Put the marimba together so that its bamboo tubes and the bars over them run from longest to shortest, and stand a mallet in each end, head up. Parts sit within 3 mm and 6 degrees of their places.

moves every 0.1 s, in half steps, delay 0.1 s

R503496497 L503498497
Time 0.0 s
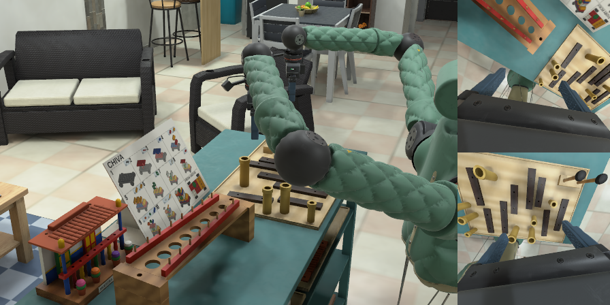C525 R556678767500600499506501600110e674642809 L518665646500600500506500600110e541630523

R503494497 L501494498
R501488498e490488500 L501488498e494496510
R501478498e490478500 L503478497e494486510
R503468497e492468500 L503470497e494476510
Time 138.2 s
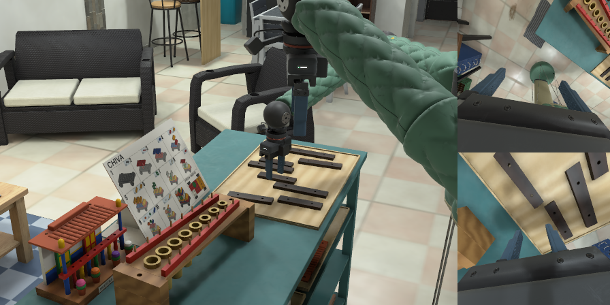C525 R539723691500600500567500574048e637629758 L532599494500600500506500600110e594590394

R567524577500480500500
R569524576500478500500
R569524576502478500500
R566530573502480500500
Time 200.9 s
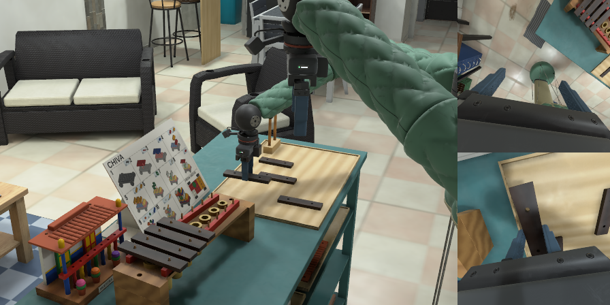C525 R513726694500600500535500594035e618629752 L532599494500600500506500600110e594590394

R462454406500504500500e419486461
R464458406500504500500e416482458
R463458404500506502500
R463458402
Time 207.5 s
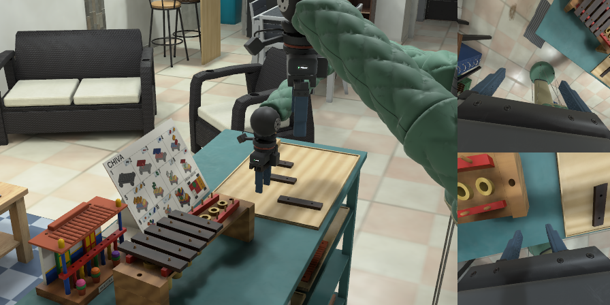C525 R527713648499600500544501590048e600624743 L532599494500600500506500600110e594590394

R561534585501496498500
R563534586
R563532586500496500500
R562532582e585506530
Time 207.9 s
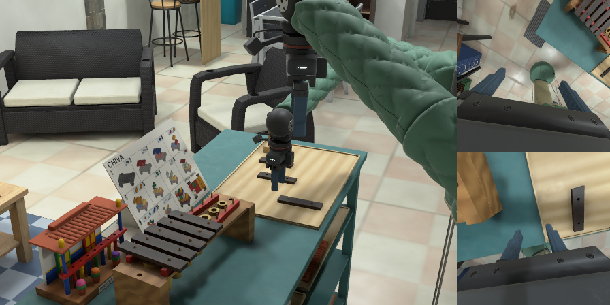C525 R540721666500600500541500591048e621628753 L532599494500600500506500600110e594590394

R560532583500498500500e582502524
R560534583500498500500
R561534585502496500500
R554546574502496500500
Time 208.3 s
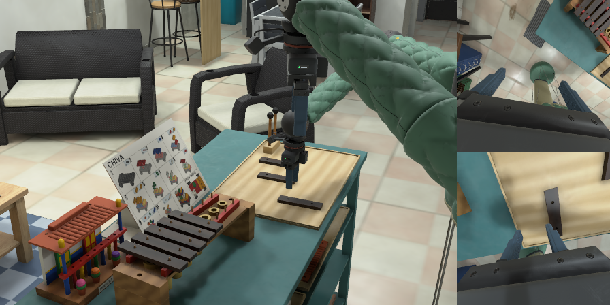C525 R552729685500600500539500592048e643629759 L532599494500600500506500600110e593590394

R544564558
R527564535500498500500
R511548514
R504530501
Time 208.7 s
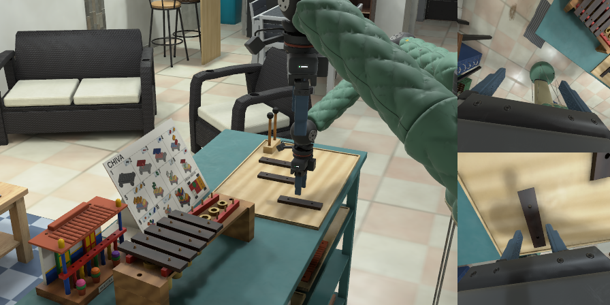C525 R560742696500600500537500593048e654631761 L532599494500600500506500600110e593590394

hold
hold
R504496499
hold
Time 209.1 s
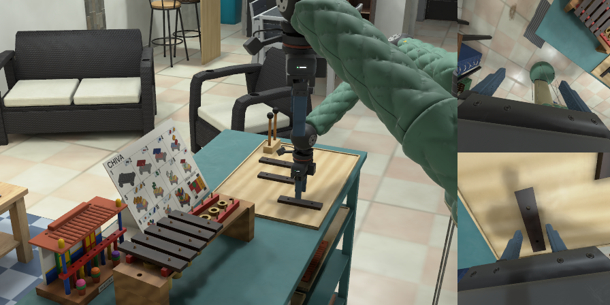C525 R560744696500600500537500593048e653632761 L532599494500600500506500600110e593590394

hold
R500496498
R499496494
hold
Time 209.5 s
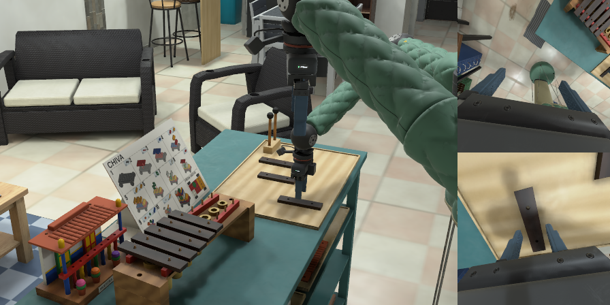C525 R560744696500600500537500593048e653632761 L532599494500600500506500600110e593590394

hold
hold
R503506497
R503518497
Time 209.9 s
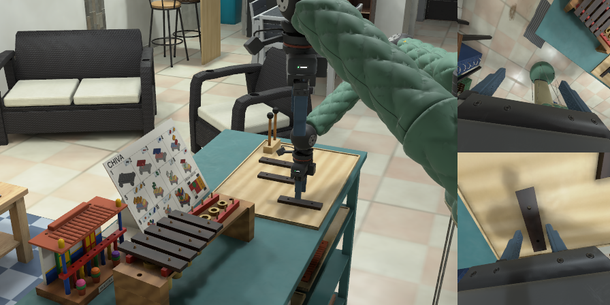C525 R560745695500600500537500593048e653632760 L532599494500600500506500600110e593590394

R502524500
R500524500
R501524498e472502496
R503518497e474500496
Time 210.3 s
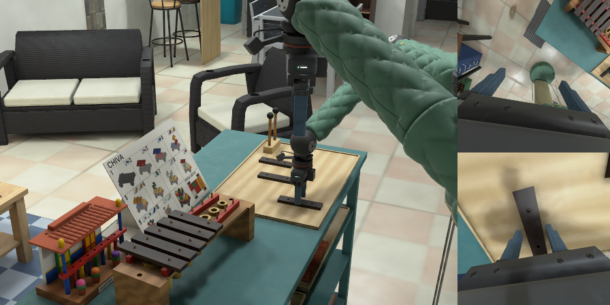C525 R560751696500600500537500593048e650633760 L532599494500600500506500600110e593590394

R501508498
hold
hold
R502496500500500500460
R502496500500500500460
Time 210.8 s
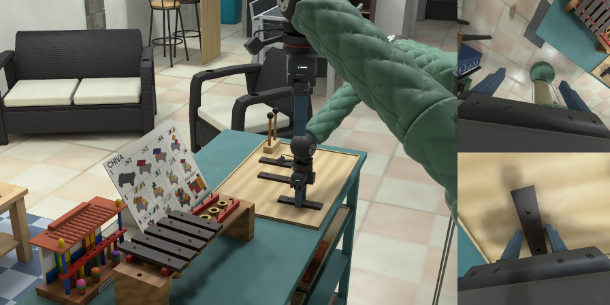C525 R560753695500600500537500593048e649633760 L532599494500600500506500600110e593590394

R501496498500500500460
R501496498500500500465
hold
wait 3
R501482498
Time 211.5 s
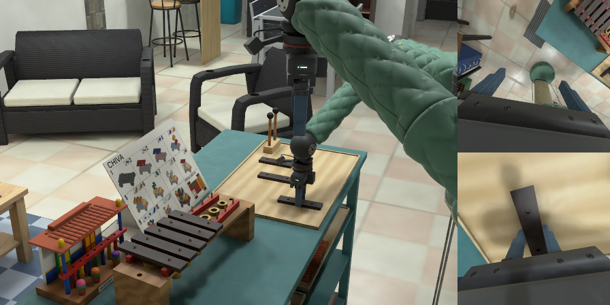C525 R560753695500600500537500593035e649633760 L532599494500600500506500600110e593590394

R501462498
R494432491
R485410481500502500500
R469406464502504500500
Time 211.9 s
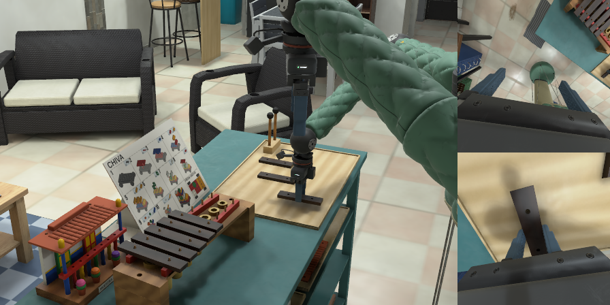C525 R560745695500600500537500593035e651632760 L532599494500600500506500600110e593590394

R453418449502504500500
R438434436500504500500e412486485
R432448429
R430454428500504500500
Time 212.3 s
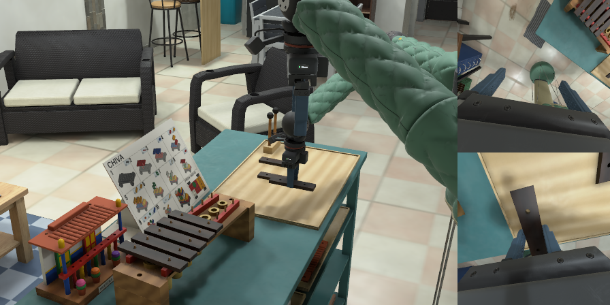C525 R550728685500600500540500592035e643629759 L532599494500600500506500600110e593590394

R429454424
R429454424500502502500
R432454427500504502500e394484461
R431454426e395480454
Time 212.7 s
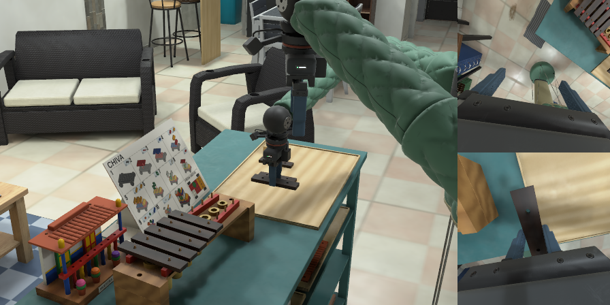C525 R534719669500600500542500591035e622627753 L531599494500600500506500600110e593590394

R429454424500504500500e396482450
R430460426e399488445
R428464426498502500500e402492441
R427470424499504502500e403490436
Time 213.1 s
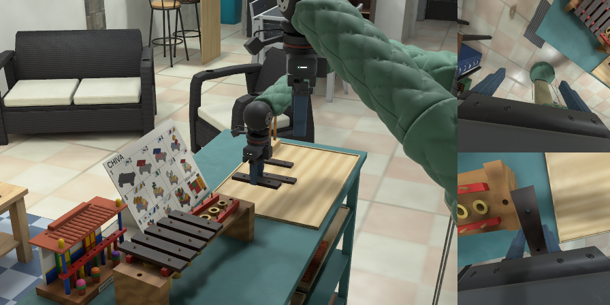C525 R518710653500600500545499590035e602623743 L532599494500600500506500600110e594590394

R427472424500504502500
R425476423
R427488423500502500500
R425490423500504502500e411504416
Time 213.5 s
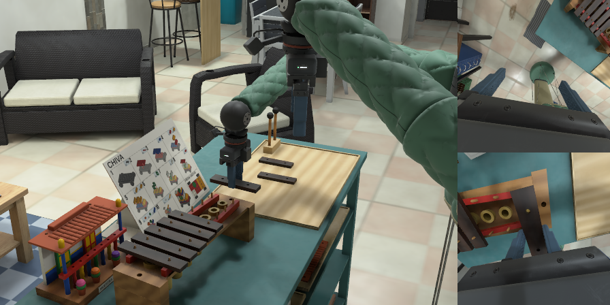C525 R502705637500600500546500589035e583621730 L532600494500600500506500600110e594589394

R425496423499504502500e414506413
R436508435499504502500e431512424 Le487508507
R451520450
R473528473500502500500
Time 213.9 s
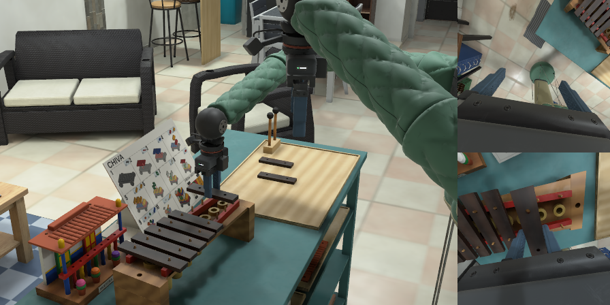C525 R486705620500600500549500587035e567621714 L532599494500600500506500600110e594590394

R490526492
R500518502
hold
hold
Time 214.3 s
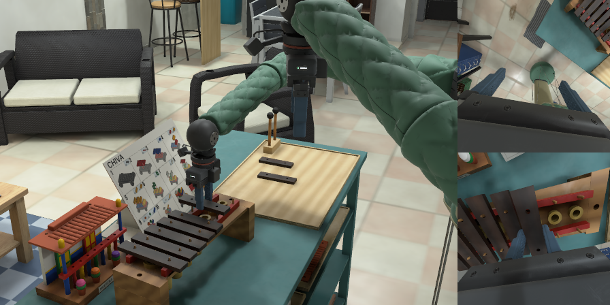C525 R481711616500600500550500587035e563624710 L532599494500600500506500600110e594590394

hold
R502498501
hold
R503498505
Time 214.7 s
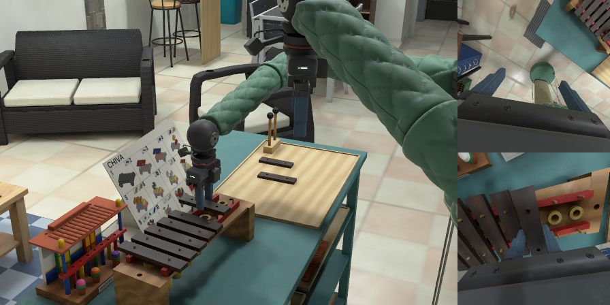C525 R481711616500600500550500587035e563624709 L532600494500600500506500600110e594590394

R506498507
hold
hold
hold
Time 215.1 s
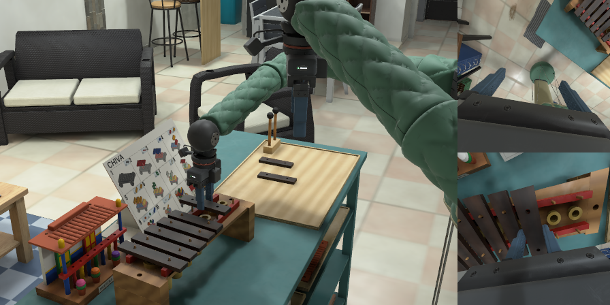C525 R482711617500600500550500587035e563625710 L532599494500600500506500600110e594590394

hold
R500502502
R500508502
R500512502
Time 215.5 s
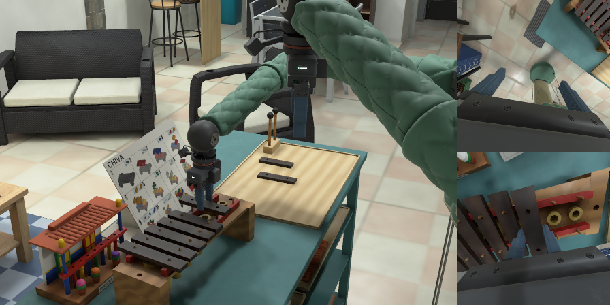C525 R482712617500600500550500587035e563625710 L532600494500600500506500600110e594590394

R502510501
R502508501
R502510501
R502512501
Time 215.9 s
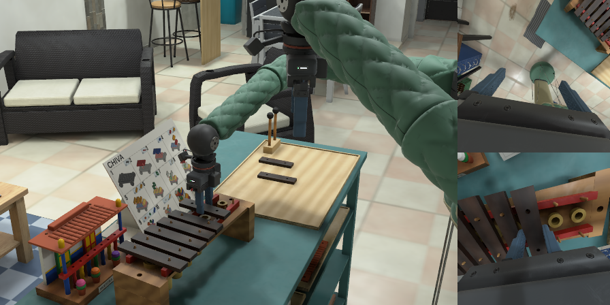C525 R481715617500600500550500587035e563626710 L532600494500600500506500600110e594590394

R504512501e491510488
R504510501e491510488
R502510501e491512488
Re491512488
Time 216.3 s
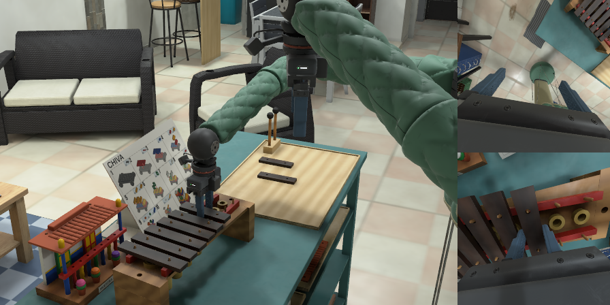C525 R482718617500600500550500587035e563627709 L532600494500600500506500600110e594590394

hold
hold
hold
R502498501500500500510
R502498501500500500506
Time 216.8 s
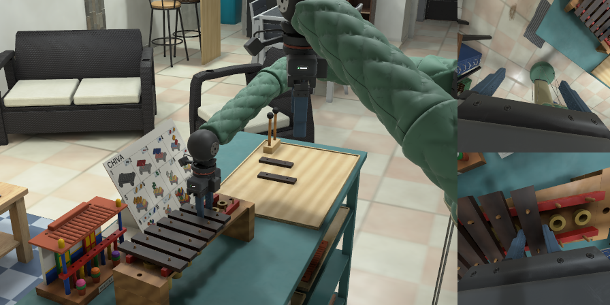C525 R482718617500600500550500587035e562628709 L532600494500600500506500600110e594590394

hold
hold
R502496501
R502482501
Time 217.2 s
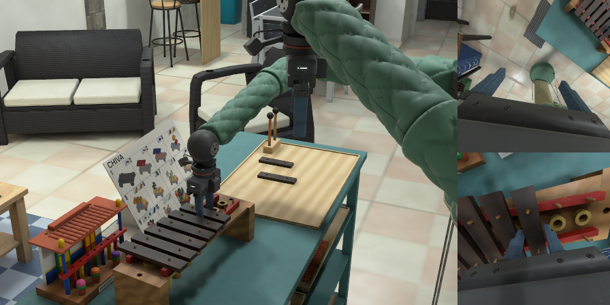C525 R482719617500600500550500587041e562628709 L532600494500600500506500600110e594590394

R503464505
R510444516
R520436532500498500507e517474521
R531450563e537478543
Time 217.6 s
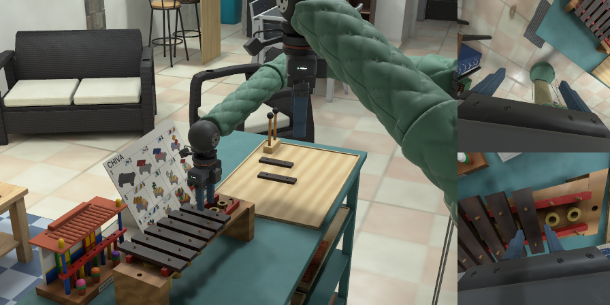C525 R483710619500600500550500587041e564625711 L532600494500600500506500600110e594590394

R543476589500498500500e552490558
R551494603500498500500e560504562
R551498603500498500500e566504563
R551504603500498500500e564506557
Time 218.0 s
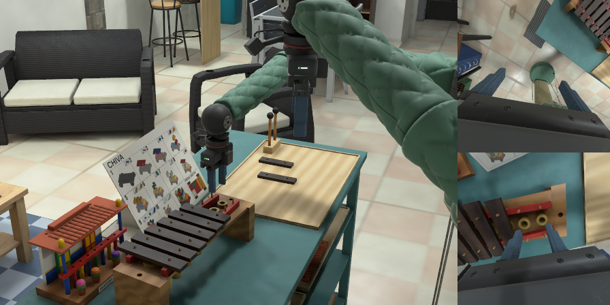C525 R491705637500600500548500588048e576621724 L532599494500600500506500600110e594590394

R552512601e568516556
R549508597500498500500e569508552
R552518599500496498500e566512544
R549518597e565514540
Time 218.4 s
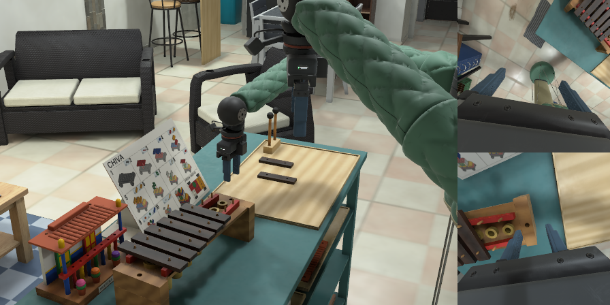C525 R502709659500600500547500588048e594622738 L532600494500600500506500600110e594590394

R547518596500498500500e567514540
R549528595e566514536
R549532595500498500500e565514532
R549532595e564514528
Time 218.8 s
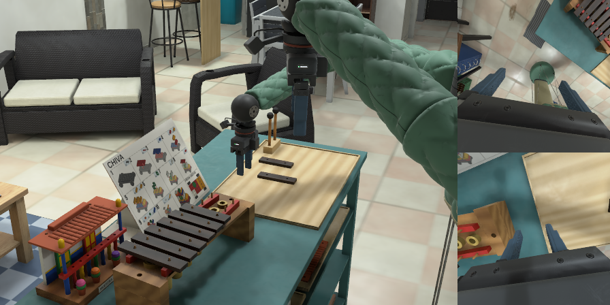C525 R512714680500600500545500589048e612624749 L532599494500600500506500600110e594590394

R548530594502498500500e563514524
R548532594502496500500e558508521
R548534594
R548532594500498500500
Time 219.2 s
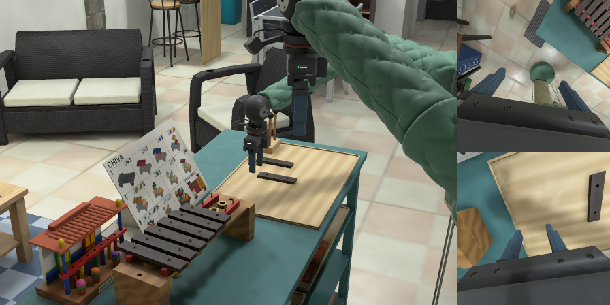C525 R522722701500600500543500590048e628627755 L532599494500600500506500600110e593590394

R548532594500498500500
R548532592
R548532592502498500500
R548532594
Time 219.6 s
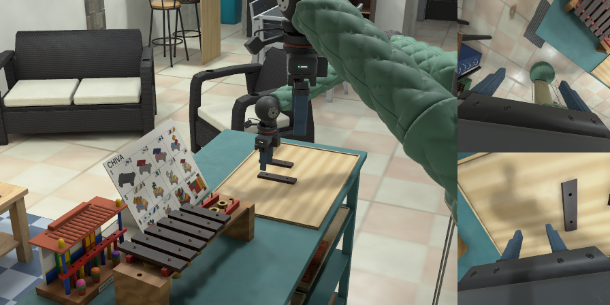C525 R533730722500600500542500591048e644629759 L532599494500600500506500600110e593590394

R546532592500498500500
R541538581
R536540566500498500500
R521536538
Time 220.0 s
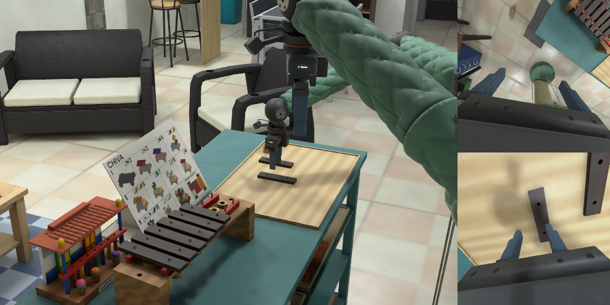C525 R542738740500600499540500591048e655630761 L532599494500600500506500600110e593590394

R509532512
R502518500
hold
hold
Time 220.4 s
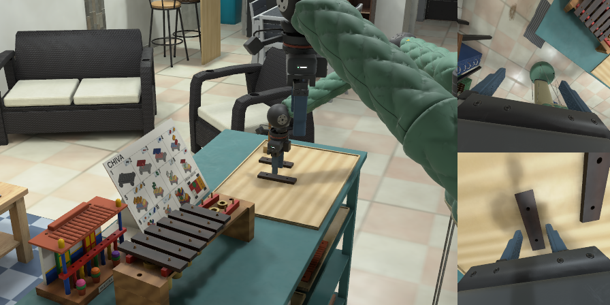C525 R543744744500600500540500592048e655631761 L532599494500600500506500600110e593591394

hold
hold
R501496498
R499494494
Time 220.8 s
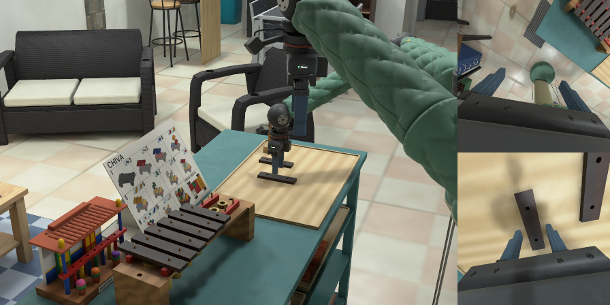C525 R544744744500600500540500592048e656631761 L532599494500600500506500600110e593590394

R500494492
hold
hold
hold
R502506500
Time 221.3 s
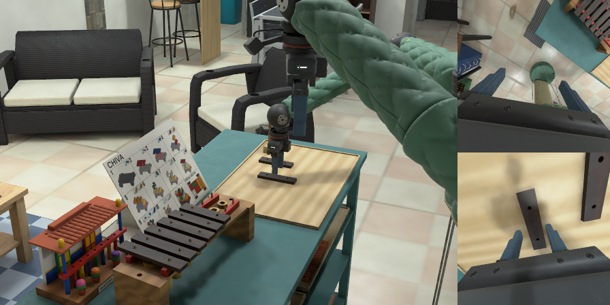C525 R543744743500600500540500592048e655631761 L532599494500600500506500600110e593590394

R500518500e473498498
R500524500
R500524500
R503524497
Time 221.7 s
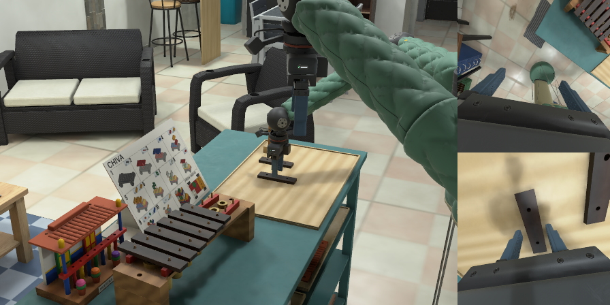C525 R543748744500600500540500592048e653631761 L532599494500600500506500600110e593591394

R501518498
R501508498
hold
hold
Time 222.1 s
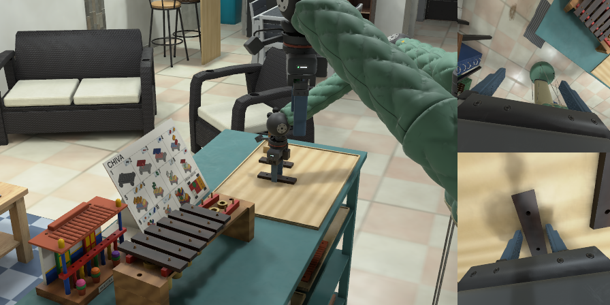C525 R543753744500600500540500592048e651632760 L532599494500600500506500600110e593591394

R502496500500498502460
R502496500500498502460
R503496497500500500460
hold
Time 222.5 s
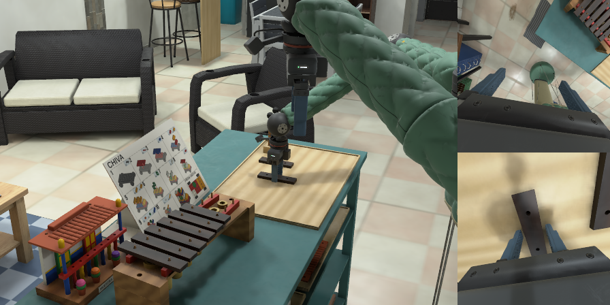C525 R543752744500600500539500592037e652632760 L532599494500600500506500600110e593591394

R501498498502500500490
R502498500502500500490
R502496500500500500490
hold
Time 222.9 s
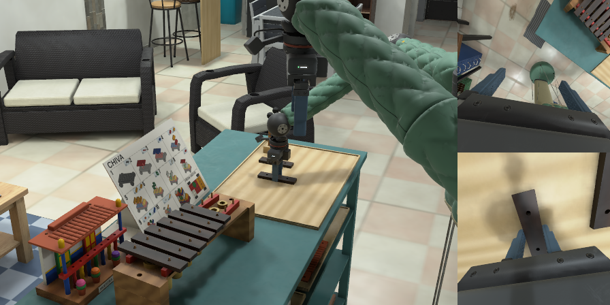C525 R543752744500600500540500592035e651632760 L532599494500600500506500600110e593591394

hold
hold
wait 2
R501482498
R501462494
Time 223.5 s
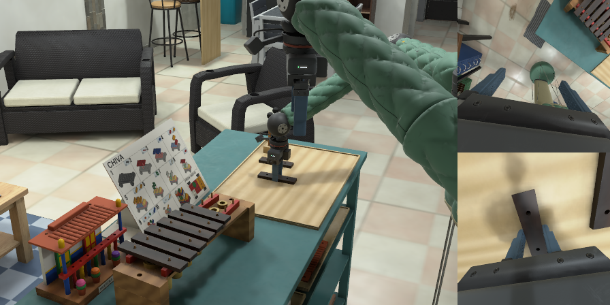C525 R543752744500600500540500592035e652632760 L532599494500600500506500600110e593591394

R494436481500502500500
R486418464
R473420438500502500500
R463438418500502500500
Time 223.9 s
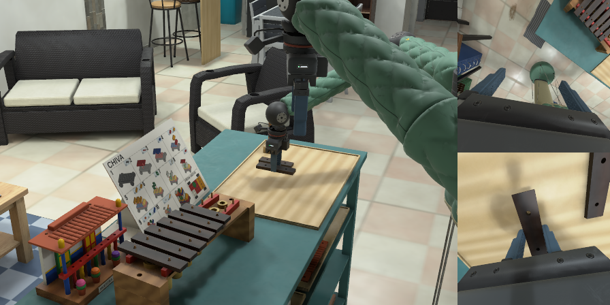C525 R541739739500600500541500591035e655630761 L532599494500600500506500600110e593591394

R456448408500502500500e432490491
R456452406500502500500
R458452405500504500500
R460456405
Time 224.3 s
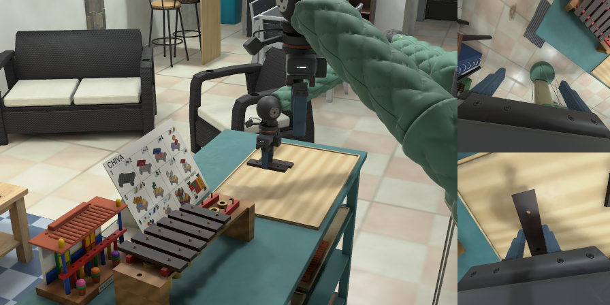C525 R531728719500600500542500591035e645628759 L531600494500600500506500600110e593591394

R458458405500502500500
R457458403500502500500
R456460399e410488474
R455464402500502500500e406484468
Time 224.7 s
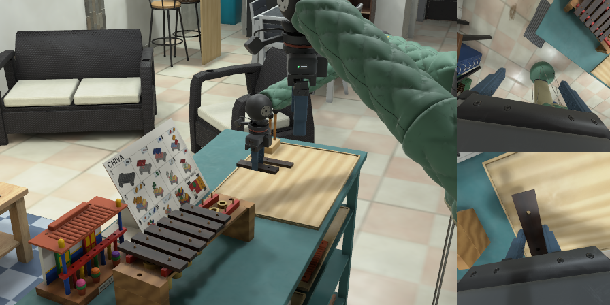C525 R522720699500600500544500590035e631628756 L532599494500600500506500600110e593590394

R455466402500504500500
R454466400
R456470399498502500500
R457472401e409490453
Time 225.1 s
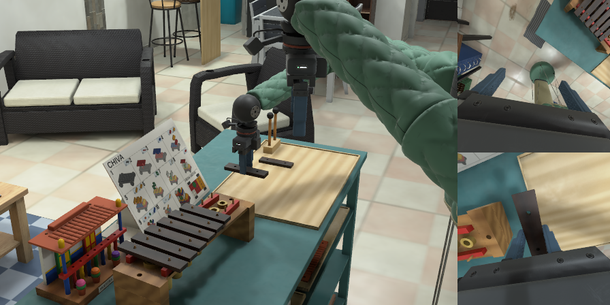C525 R511713677500600500546500589035e613625749 L532599494500600500506500600110e593590394

R457474403500502502500e405488446
R454474400500502502500e404490440
R454478400500502500500
R454476400500504500500
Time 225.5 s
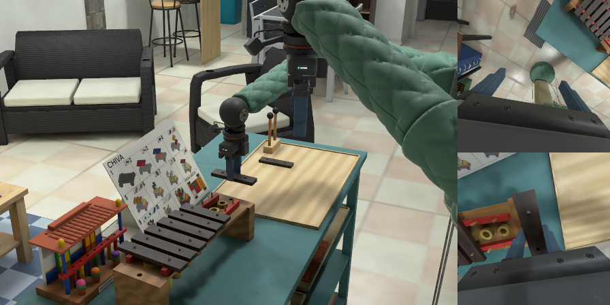C525 R501708656500600500547500588035e595622739 L532600494500600500506500600110e593591394

R457480401
R457486403e415498427
R463496418499502502500e427504433
R471506435e439510440
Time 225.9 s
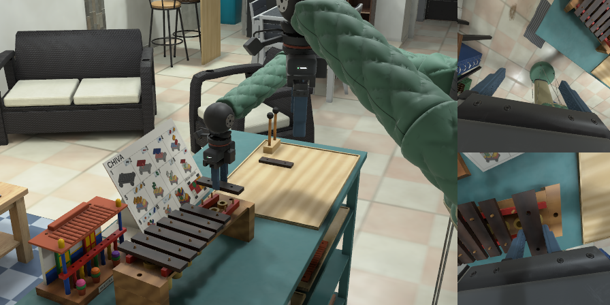C525 R491705634500600500549499587035e578621726 L532599494500600500506500600110e593591394

R486522464
R497528488
R502518501
R503504503500502500500
